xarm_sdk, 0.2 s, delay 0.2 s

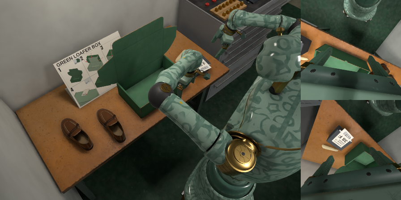R 423 -381 256, 26 21 -94, -64 77 -1, 110. L 408 -53 241, 0 0 -100, 0 100 0, 110. Base. Camera 108 616 1189, 35 -44 -83, -79 -61 -1
right.set_servo_cartesian([423.2, -380.7, 255.8, -179.7, 19.5, -139.8])
right.set_gripper_position(850)
left.set_servo_cartesian([407.6, -53.3, 241.3, 180.0, 0.0, -180.0])
left.set_gripper_position(850)
base.move(0.0, 0.0, 0.0)

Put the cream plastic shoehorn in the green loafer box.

right.set_servo_cartesian([423.2, -380.7, 255.9, -179.7, 19.4, -139.8])
left.set_servo_cartesian([407.5, -53.2, 241.4, 180.0, 0.0, -180.0])
base.move(51.3, 13.4, -3.8)
